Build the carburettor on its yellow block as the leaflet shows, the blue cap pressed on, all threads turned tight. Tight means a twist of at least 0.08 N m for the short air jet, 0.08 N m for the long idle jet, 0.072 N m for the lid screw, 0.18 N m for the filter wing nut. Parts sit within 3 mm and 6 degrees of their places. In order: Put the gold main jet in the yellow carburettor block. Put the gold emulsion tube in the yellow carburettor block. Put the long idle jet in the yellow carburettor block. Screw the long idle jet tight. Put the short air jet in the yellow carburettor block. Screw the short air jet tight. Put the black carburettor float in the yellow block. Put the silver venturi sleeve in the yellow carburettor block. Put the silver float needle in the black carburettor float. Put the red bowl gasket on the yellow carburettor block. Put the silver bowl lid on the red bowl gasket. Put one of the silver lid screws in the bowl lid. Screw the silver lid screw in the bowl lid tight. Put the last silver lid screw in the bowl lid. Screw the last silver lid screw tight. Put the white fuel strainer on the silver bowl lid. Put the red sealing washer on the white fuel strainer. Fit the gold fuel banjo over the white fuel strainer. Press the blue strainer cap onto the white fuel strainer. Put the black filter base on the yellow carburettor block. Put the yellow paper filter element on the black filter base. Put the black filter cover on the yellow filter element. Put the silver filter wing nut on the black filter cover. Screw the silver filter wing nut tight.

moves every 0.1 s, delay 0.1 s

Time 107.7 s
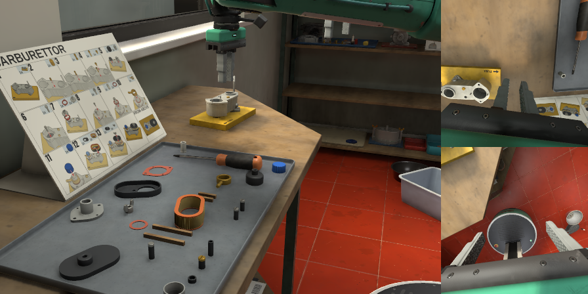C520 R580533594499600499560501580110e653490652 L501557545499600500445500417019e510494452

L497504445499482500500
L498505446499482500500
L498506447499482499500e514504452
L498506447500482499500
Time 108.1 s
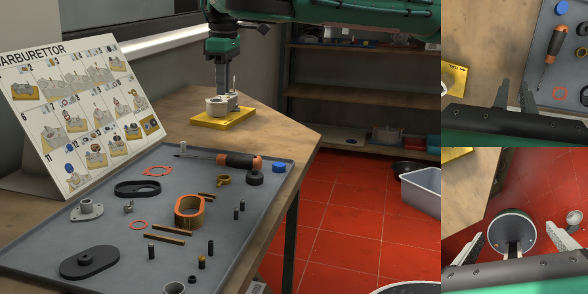C520 R580533594500600499560501580110e653490651 L499559518500600500474500403019e516498423

L498506447500481500500
L498506446499481500500
L498506446499482500500
L497506447499482500500
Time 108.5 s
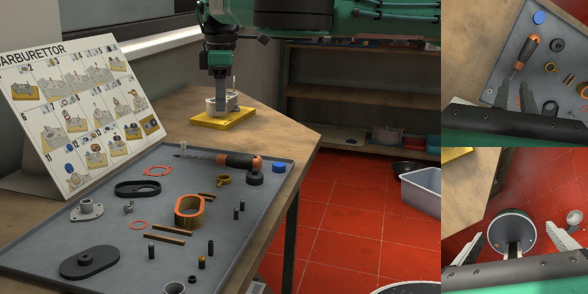C520 R580533593500600499560501580110e653490651 L497563495500600501503501400019e526502402

L497507447500482500500
L498507447500482500500
L498506447499482500500
L498505447499482500500
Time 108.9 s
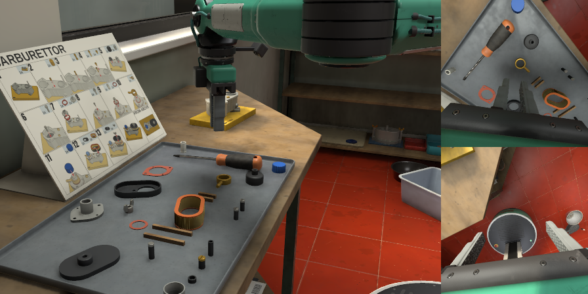C520 R580533593500600499560501580110e653490651 L496566471500600501530501405019e540507386

L498506447500482500500
L498506447500481500500
L498506447499481500500e532510479
L498506447499482500500e531511481
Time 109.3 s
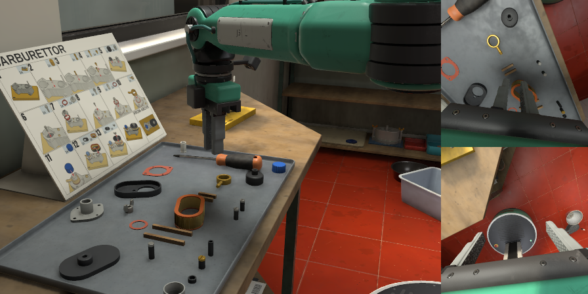C520 R580533593500600499560501580110e653491651 L494569447500600501556501417019e556510374

L498506447499482500500
L497506447499482501500
L498507448500482500500
L498506448500481500500e524508490
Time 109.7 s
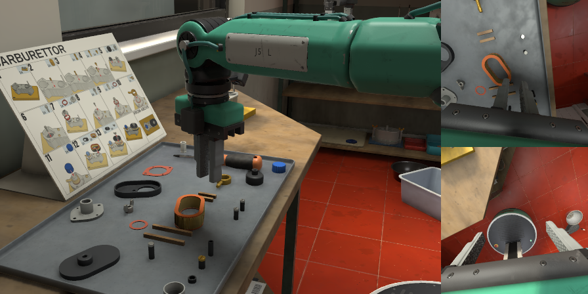C520 R580533593500600499560501580110e653490652 L492573423500600500577500436019e569513367

L498509448499482500500
L498512452499483501500
L499516465499487501500
L500517480500491500500
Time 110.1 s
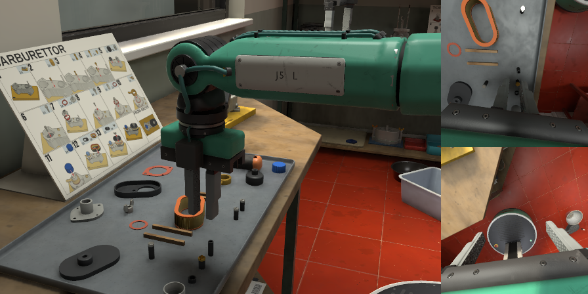C520 R580533593500600499560501580110e653490652 L491577404500600500590500456019e576515364

L501512492
L501506498
L501502500499500501500
L501500501
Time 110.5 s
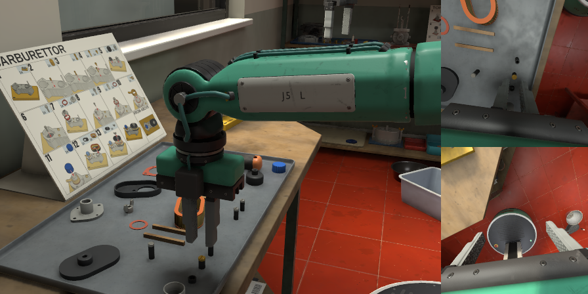C520 R580533594500600499560501580110e653490652 L491583398500600501593500464019e577515364

hold
hold
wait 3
L502498501
hold
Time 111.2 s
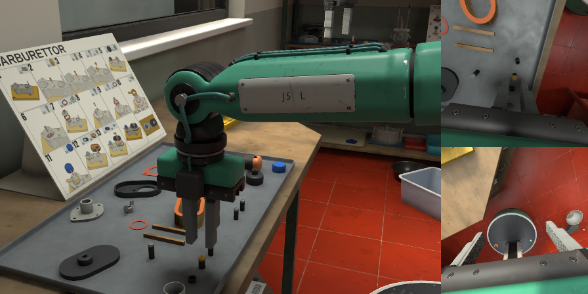C520 R580533593500600499560501580110e653490652 L491583398499600500593501464019e577515363

hold
hold
L501507501
L501514501501500500500
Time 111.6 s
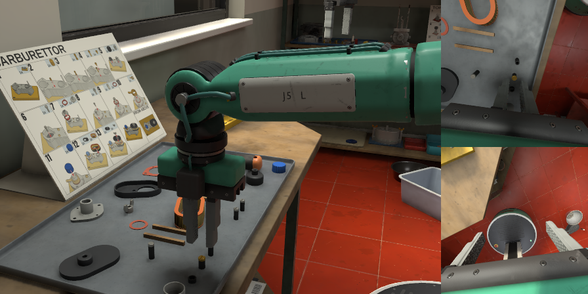C520 R580533593500600499560501580110e653490652 L491584399499600500593501464019e577515364

L501514500e495503502
L501510500
L501505500
L501501500
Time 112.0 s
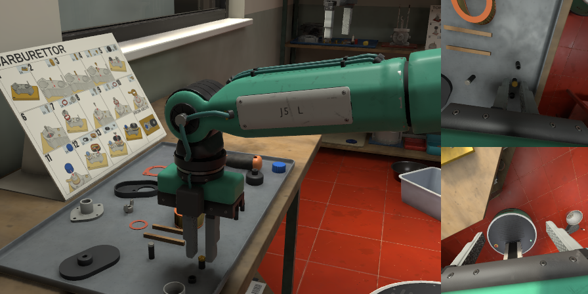C520 R580533593500600499560501580110e653490652 L491590399500600501593501464019e576516364

hold
hold
L502499500500500500481
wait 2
L501498501
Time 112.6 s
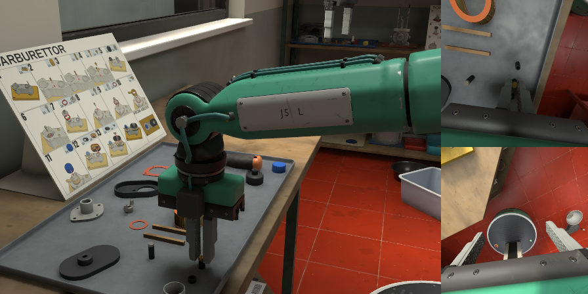C520 R580533593500600499560501580110e653490652 L491590399500600501593501464010e576516364

hold
hold
L501499500
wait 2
L501493500
L501487500
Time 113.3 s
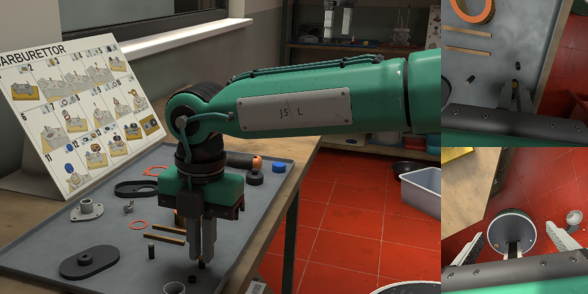C520 R580533593500600499560501580110e653490652 L491589399500600501593501464010e576516364

L501479500
L501474503500499500500
L502472515500493500500e495502502
L502474529500487500500
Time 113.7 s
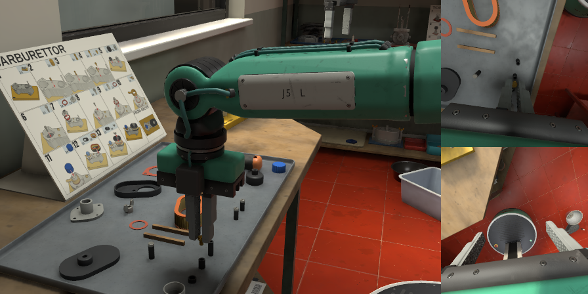C520 R580533593500600500560501580110e653490652 L491579401500600501595501468010e577516364

L502481543500484500500
L502489552500483499500
L502493555500482500500
L503494554500482500500
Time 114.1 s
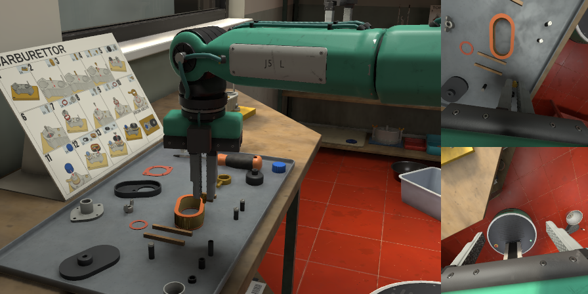C520 R580533594500600499560501580110e653490652 L491573423499600500600501494010e567513367

L503494554500482500500
L503494555500482500500
L503494555500482500500
L503494555500482500500
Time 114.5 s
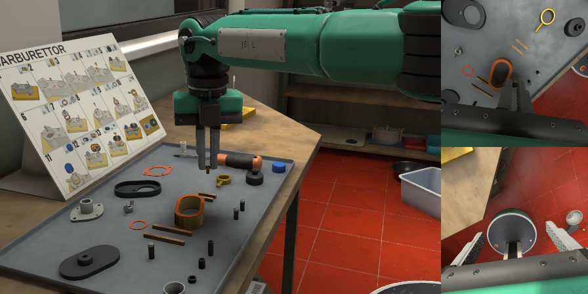C520 R580533593500600500560501580110e653490651 L492571447500600500598500521010e553510376

L503494555500482500500
L503494555501482500500
Re499502500 L503494554501482500500e465488534
L503494554500482500500
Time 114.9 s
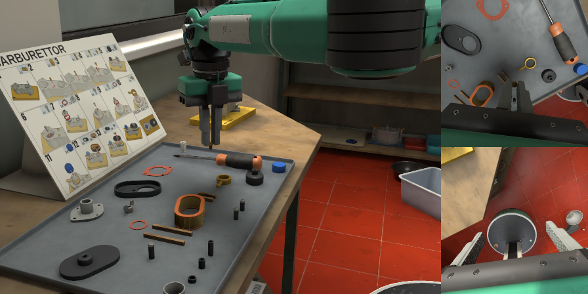C520 R580533593500600500560501580110e653491652 L493569471500600500588500547010e537506389

L502493555500482501500
L503495555500482501500
L503495554500482500500
L503494555501482500500
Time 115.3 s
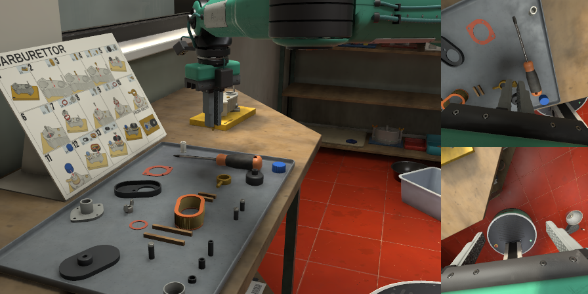C520 R580533594500600500560501580110e653491651 L494567495500600499572500569010e523501407

L502494555501482500500e476491550
L502494554500482501500e479490552
L503493555500482501500e482492553
L503494555501482500500e485495554
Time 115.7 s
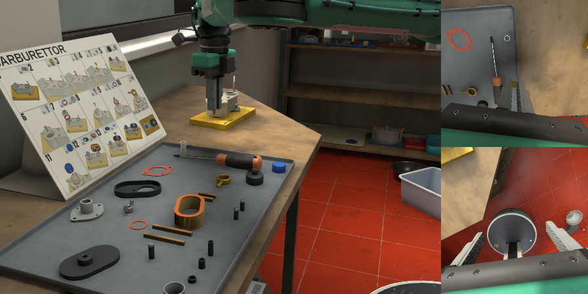C520 R580533594500600500560501580110e653491651 L495565520500600499550500587010e514497429

L503495555501482500500e489494552
L503496554500482501500
L502496554500482501500
L503496555501482501500
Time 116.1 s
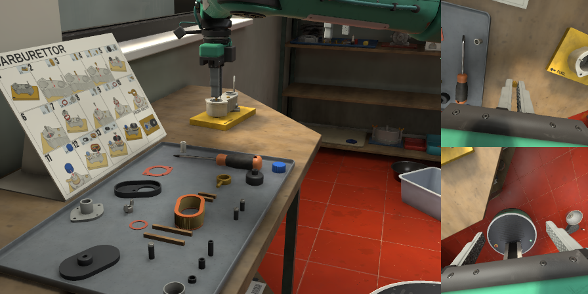C520 R580533594500600500560501580110e653491651 L495563544500600499524500597010e510496453

L503497554501483501500
L503498554500483501500e505499556
L502499554500482500500e508501559
L502499555501482501500e511505559
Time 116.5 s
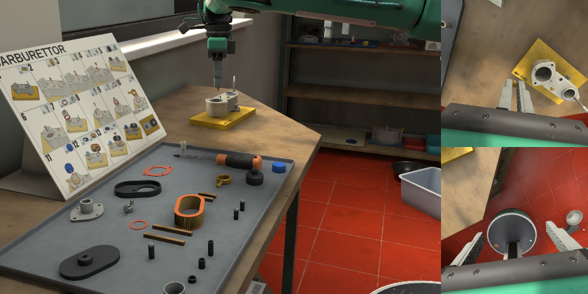C520 R580533594500600499560501580110e653490652 L496563569501600499497501600010e512495478

L502504553501483501500e515508556
L502508548501484501500
L501515533501488501500
L501519516501493501500
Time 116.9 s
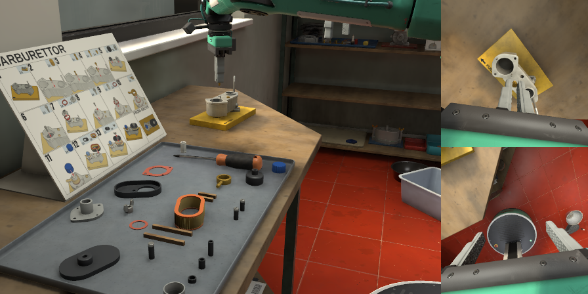C520 R580533594499600499560501580110e653490652 L497567589500600500474500597010e518499499

L500515504
L499507500501499500500
L500504499
hold
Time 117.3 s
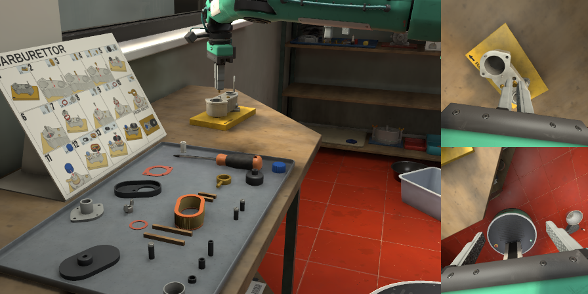C520 R580533594499600499560501580110e653490652 L497572591500600501471499596009e519503500

L501500498
L500500498
hold
L501499499
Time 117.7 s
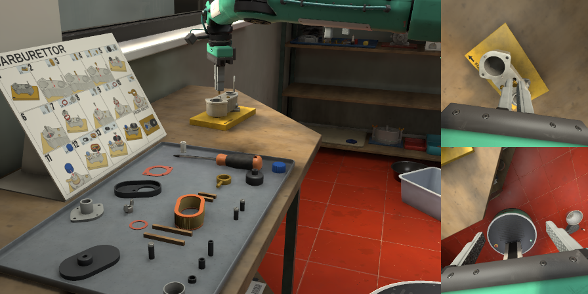C520 R580533594499600499560501580110e653490652 L497572591500600501471499596009e519503500

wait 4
L500499498
hold
hold
hold
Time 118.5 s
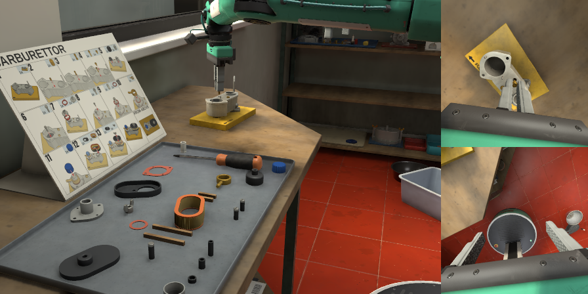C520 R580533594499600499560501580110e653490652 L497572591500600501471499596009e519503500

L500500499
L500502498499500501500
L501504498
L501504499
L500504499
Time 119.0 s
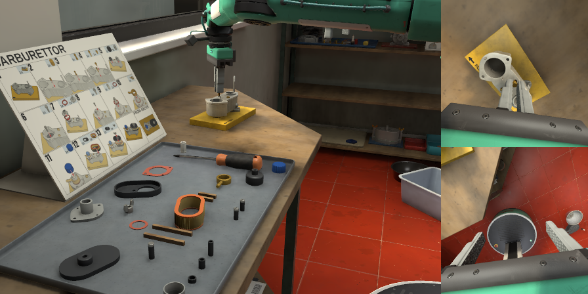C520 R580533594499600499560501580110e653490652 L497574590499600500471500596009e519504500

L500504499
L501504499
L501504499
hold
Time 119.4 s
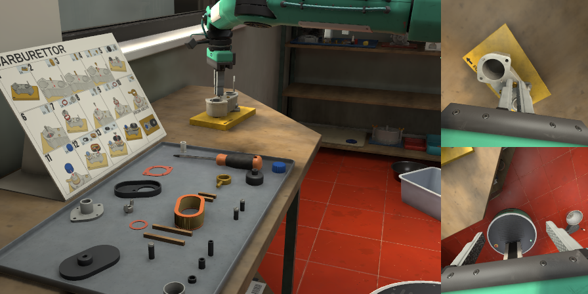C520 R580533594499600499560501580110e653490652 L497576591499600500471500596009e519505501

L501502498
hold
hold
L501502498500523500500e501502504
L501503499500545500500
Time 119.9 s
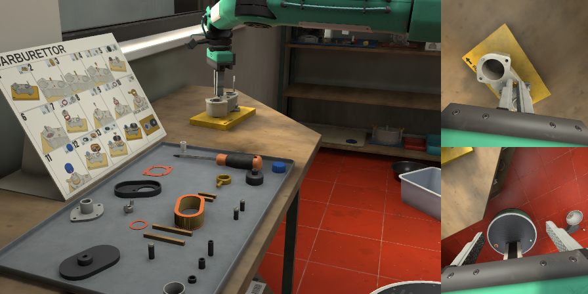C520 R580533594499600499560501580110e653491652 L497576591499600500484500599009e519504501

L501503499500552500500
L501503498499553500500e501506504
L501503498499554500500
Re500501500 L501503498499554500500e501504503
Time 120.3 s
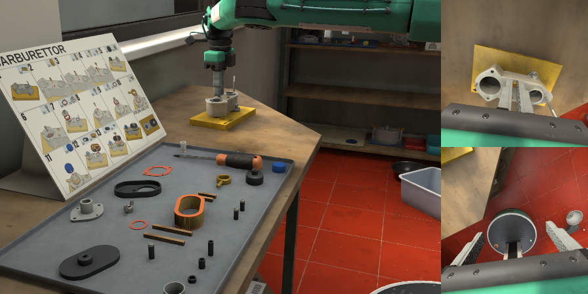C520 R580533594499600499560501580110e653490652 L497576591499600501560500580009e519506500

L501503498499553500500
L501503498499553500500
L501503498499554500500e500506503
L501503497499554500500
